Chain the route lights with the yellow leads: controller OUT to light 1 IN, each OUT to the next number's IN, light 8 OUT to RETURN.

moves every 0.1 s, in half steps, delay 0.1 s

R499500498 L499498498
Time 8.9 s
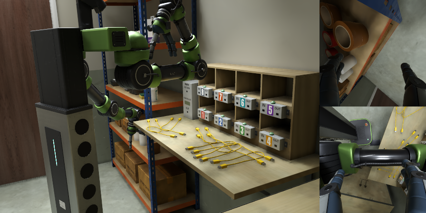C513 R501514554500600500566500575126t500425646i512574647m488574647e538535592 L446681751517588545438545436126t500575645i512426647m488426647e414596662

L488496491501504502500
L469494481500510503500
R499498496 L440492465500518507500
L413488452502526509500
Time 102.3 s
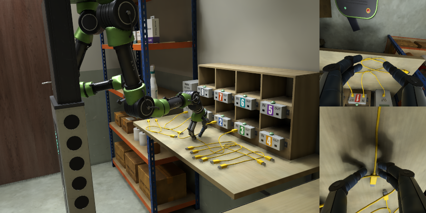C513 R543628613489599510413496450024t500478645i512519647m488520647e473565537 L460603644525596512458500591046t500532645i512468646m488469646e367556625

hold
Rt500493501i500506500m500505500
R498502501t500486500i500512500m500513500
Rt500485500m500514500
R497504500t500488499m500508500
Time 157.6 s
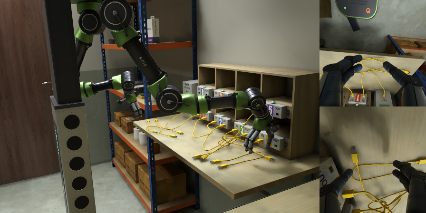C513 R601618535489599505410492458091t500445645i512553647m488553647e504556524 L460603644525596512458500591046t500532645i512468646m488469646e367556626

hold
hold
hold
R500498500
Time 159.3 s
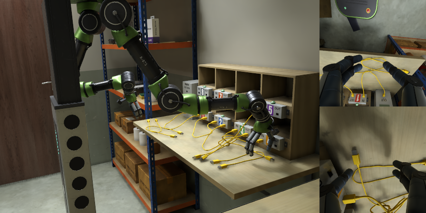C513 R602621535489599505410492458091t500445645i512553647m488553647e506555524 L460603644525596512458500591046t500532645i512468646m488469646e367556626

R504526502
R501520502
R500514500
R493510498
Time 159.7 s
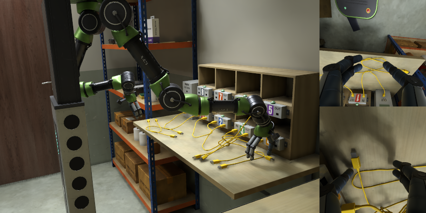C513 R602626535489599505410492458090t500446646i512553647m488553647e507554524 L459603644525596512458500591046t500532645i512468646m488469646e367556626

R485504493
R474500489
R467496485
R460498480
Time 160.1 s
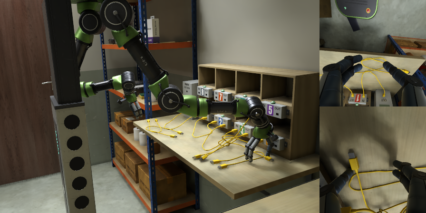C513 R601627535489599504410492458090t500446645i512553647m488553647e505555524 L460603644525596512458500591046t500532645i512468646m488469646e367556625

R457498479
R457500479
R463498483
R467498485
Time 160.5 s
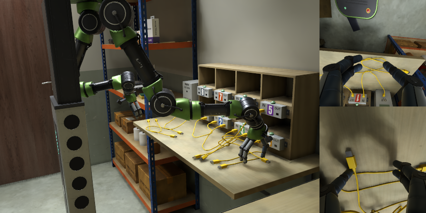C513 R593627531489599504410492458091t500446645i512553647m488553647e498559523 L460603644525596512458500591046t500532645i512468646m488469646e367555626

R473498487
R481498491
hold
hold
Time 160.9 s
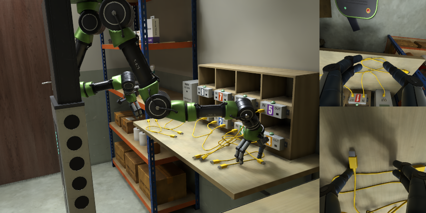C513 R589627529489599504410492458091t500446645i512553647m488553647e494561522 L460603644525596512458500591046t500532645i512468646m488469646e367556625

hold
hold
R500490500t500509500i500492500m500491500
R500480500t500512500i500489500m500488500
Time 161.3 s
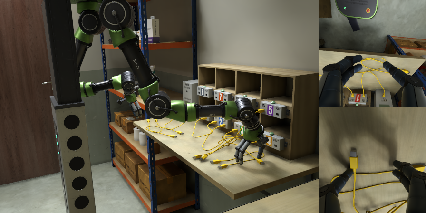C513 R589627529489599504410492458090t500446645i512553647m488553647e493561522 L460603644525596512458500591046t500532645i512468646m488469646e367556625

R497462500500492500500t500512500i500489500m500488500
R493452498500478500500t500512500i500488500m500488500
R485452493501456502500t500512500i500488500m500488500
R477458489501438502500t500503500i500498500m500497500
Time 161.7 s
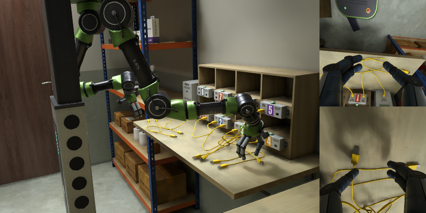C513 R589621529489599503413492452060t500461646i512539647m488538647e493561522 L460603644525596512458500591046t500532645i512468646m488469646e367556625

R471468484503420500500t500514497i500490498m500489498
R467474482503412500500t500503500i500498500m500498500
R464478482502406496500t500514497i500488498m500489498
R464480482498406491500t500497501i500499501m500501501
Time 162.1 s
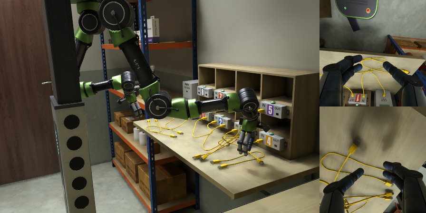C513 R584615526488599499444492418043t500471645i512532646m488530646e494561520 L460603644525596512458500591046t500532645i512468646m488469646e367556625

R463482483493410478500
R464482484491414467500
R468482487486418458500i500502500
R473484487482420456500
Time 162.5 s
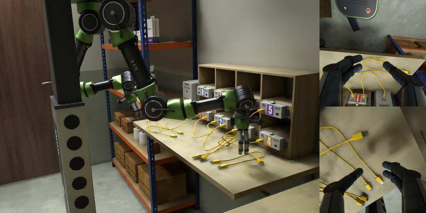C513 R579612523505600492493492401044t500469645i512530647m488530647e490562520 L460603644525596512458500591046t500532645i512468646m488469646e367556625

R483486490476420458500
R494486492470420463500
R508488497463418470500
R516492501459418478500
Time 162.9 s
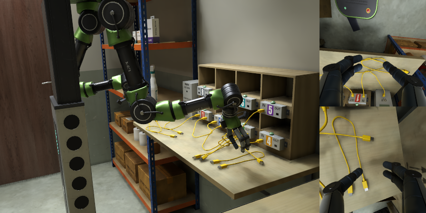C513 R577610521534593487535475410045t500468645i512531647m488531647e480565521 L460603644525596512458500591046t500532645i512468646m488469646e367556625

R524496505456418488500
R529500509454418494500
R534504512452418498500
R536508516453418500500
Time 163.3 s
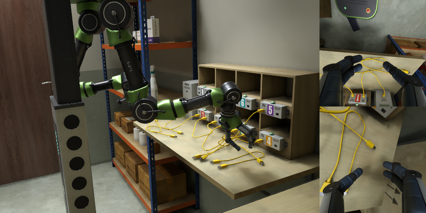C513 R582609522548586484569451446045t500468645i512531647m488531647e481565523 L460603644525596512458500591046t500532645i512468646m488469646e367556625

R536508516453418500500
R536510516453418500500
R536510516452418503500
R537510517454418509500
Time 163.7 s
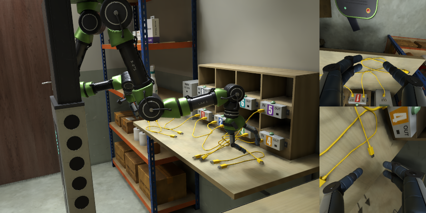C513 R589611525556582486583444500045t500468645i512531647m488531647e486564525 L460603644525596512458500591046t500532645i512468646m488469646e367556625

R536510516461424524500
R536510516468432541500
R535514514476444555500
R534520512485456561500
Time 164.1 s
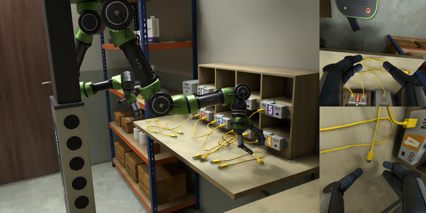C513 R595613527547588491580462548045t500468645i512531647m488531647e495560528 L460603644525596512458500591046t500532645i512468646m488469646e367556625

R531524512492470556500
R523524511496482545500
R512516506497490527500
R502506503499496513500
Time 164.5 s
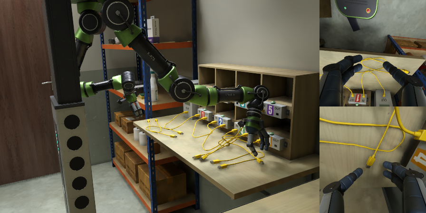C513 R600618529519598492577490563045t500468645i512531647m488531647e517548532 L460603644525596512458500591046t500532645i512468646m488469646e367556626

hold
hold
hold
hold
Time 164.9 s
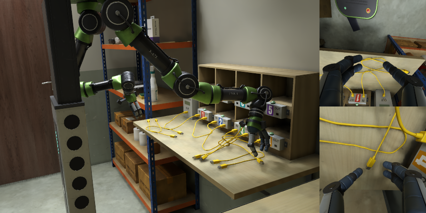C513 R600618530516598492577493564045t500468645i512531647m488531647e521544533 L459603644525596512458500591046t500532645i512468646m488469646e367555626

hold
R497504500499508498500t500505500i500495500m500495500
R497508500499514498500
R496516501500522497500i500495500m500495500
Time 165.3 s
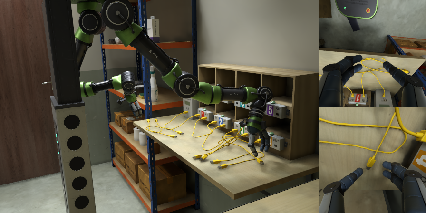C513 R600619530516598492578493562041t500471645i512529647m488529647e521544533 L460603644525596512458500591046t500532645i512468646m488469646e367555626

R497522502502524499500t500501500i500499500m500499500
R498530501502522499500t500508498i500494498m500494498
R500530500502516499500t500502500i500497500m500498500
R497530500t500507498i500494499m500493499
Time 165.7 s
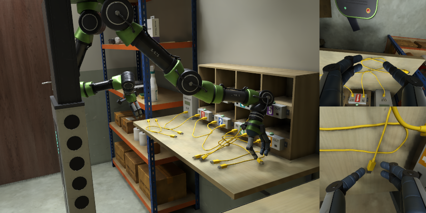C513 R600622530516598490585492553034t500474645i512525646m488525646e524541533 L460603644525596512458500591046t500532645i512468646m488469646e367555626

R497524500t500498501i500500501m500500501
R497518500499502498500
R497510500
hold
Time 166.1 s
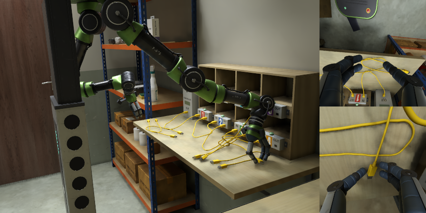C513 R600628530516598489587491549029t500476645i512523646m488522647e527538533 L460603644525596512458500591046t500532645i512468646m488469646e367555626

Rm500501500
hold
Rt500499501
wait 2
R496504501503502500500t500504500i500495500m500495500
R496506501t500505500
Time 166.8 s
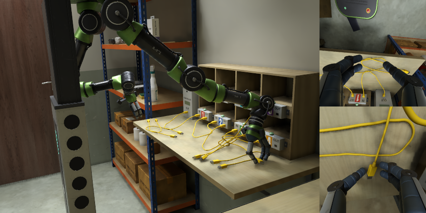C513 R600628530516598489587491549030t500476645i512523647m488523647e528537533 L460603644525596512458500591046t500532645i512468646m488469646e367555626

Ri500495500m500495500
Rt500504500i500495500m500495500
Rt500504500i500495500m500495500
R500504500502500499500t500504500i500495500m500495500
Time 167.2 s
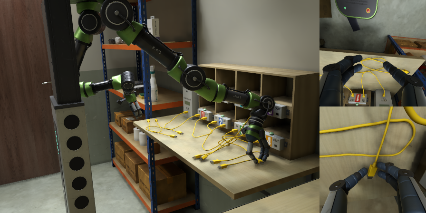C513 R600628530515598490587492548019t500480645i512517647m488517647e529537533 L459603644525596512458500591046t500532645i512468646m488469646e367556626

R500504500t500504500i500495500m500495500
Rt500499501i500499500m500495500
Ri500501500m500495500
Rm500497500
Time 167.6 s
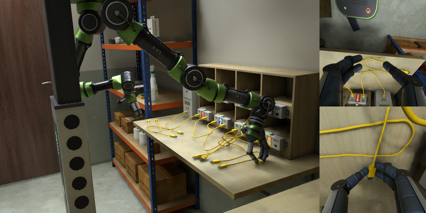C513 R600628530515598490587491548013t500482645i512514647m488512647e529536533 L460603644525596512458500591046t500532645i512468646m488469646e367556625

Rt500511496i500490496m500492496
Rt500522490i500481492m500484492
Rt500530483i500476488m500478487
R498500501t500528484m500478488
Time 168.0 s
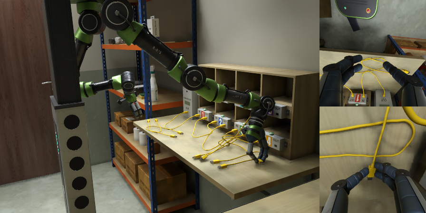C513 R600628530515598490587491548009t500484644i512511646m488510646e529537533 L460603644525596512458500591046t500532645i512468646m488469646e367556626

R497478500500488497500t500527485
R497456500500474497500
R496438498502452496500t500524488i500480491m500479490
R496436498501434494500t500525487i500479490m500479489
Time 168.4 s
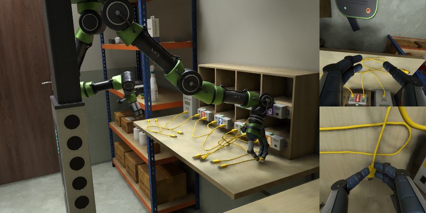C513 R600624530517598492583490555008t500485643i512511645m488510646e524541533 L460603644525596512458500591046t500532645i512468646m488469646e367556626

R496450498502418493500t500526485i500478489m500478488
R497466500502408493500t500526486
R499478498505402494500
R500484497505402494500
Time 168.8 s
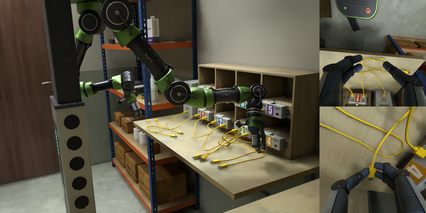C513 R600616530522598504548486587008t500485643i512511646m488510646e513551531 L459603644525596512458500591046t500532645i512468646m488469646e367555626

R500488497506402495500t500524488i500480491m500480490
R500490497506402495500t500521490i500482492m500482491
R504490499506402495500t500518492i500485493m500484493
R508492501508404497500t500520491i500483492m500483492
